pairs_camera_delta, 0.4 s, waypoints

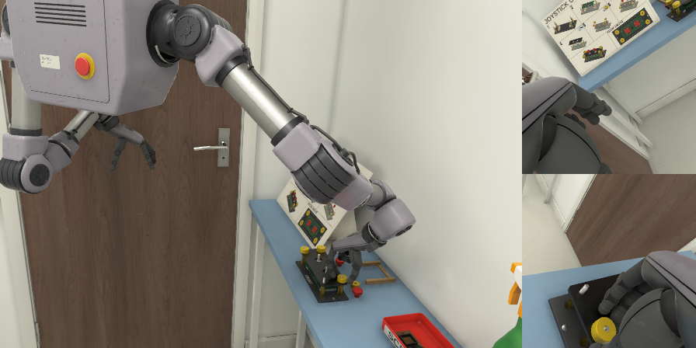R 211 263 1142, -6 94 34, -76 -26 60, 30, tips 15 24 125, 23 70 125, 5 69 126, -11 40 66, -27 38 59. L -400 -25 1379, -6 94 34, -94 7 -34, 96, tips 15 12 123, 26 -105 124, 5 -106 125, -16 -106 122, -40 -102 103. Base. Camera 1484, 6 -94 -34

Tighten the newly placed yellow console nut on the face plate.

R: position x=+0 y=+1 z=+0 rotation rx=-0.1 ry=+0.4 rz=+0.3 grip=-7 thumb thumb_x=+0 thumb_y=+5 thumb_z=+0 index index_x=+0 index_y=-4 index_z=+0 middle middle_x=+0 middle_y=-5 middle_z=+0 ring ring_x=+0 ring_y=+1 ring_z=+0 little little_x=+0 little_y=+0 little_z=+0 | L: position x=+0 y=+0 z=+0 | base forward=+0 left=+0 turn_left=+0.0
